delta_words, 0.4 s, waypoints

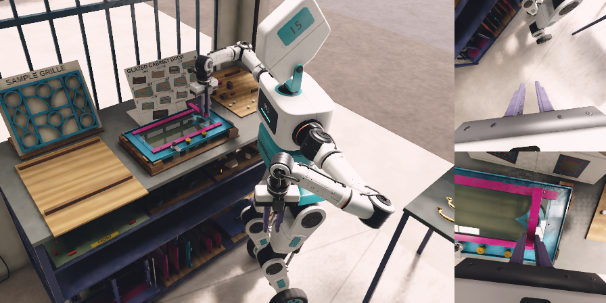R -68 1006 1588, 1 100 0, 76 -1 64, 21. L 183 955 839, 0 100 0, 100 0 4, 27. Base. Camera 1123, 3 61 79, 100 -4 0

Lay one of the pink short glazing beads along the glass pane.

R left 105 near 99 tipaway 0 close 21 L right 0 tipaway 0 B500500500
